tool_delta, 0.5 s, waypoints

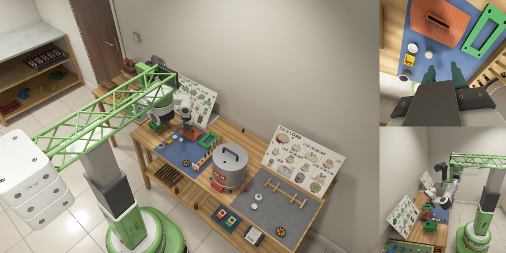R -72 1373 1328, 0 100 0, 99 0 -11, 41. Base. Camera 2305, -3 71 71, 100 4 0

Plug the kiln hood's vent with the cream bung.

R508452553500500458500 B500500500
